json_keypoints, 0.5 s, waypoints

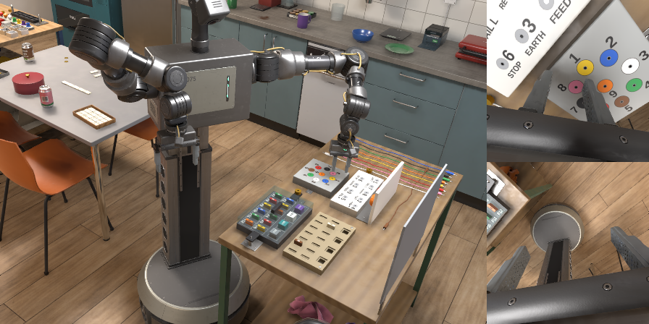R 378 -200 294, 0 0 -100, 0 -100 0, 110. L 303 521 56, 0 0 -100, -51 -86 0, 42. Base. Camera 1618 -605 1169, -74 38 -55, 42 90 6
{"right": {"points": [378.4, -199.9, 413.8, 378.4, -134.9, 293.8, 378.3, -264.9, 293.7]}, "left": {"points": [303.2, 522.0, 176.3, 287.6, 494.9, 56.4, 319.0, 548.0, 56.2]}, "base": [0.0, 0.0, 0.000]}

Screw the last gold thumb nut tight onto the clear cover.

{"right": {"points": [378.5, -200.0, 413.6, 378.5, -135.0, 293.6, 378.4, -265.0, 293.6]}, "left": {"points": [281.4, 652.4, 176.0, 290.2, 622.8, 56.0, 272.3, 681.8, 55.9]}, "base": [-0.1, 0.0, 0.000]}
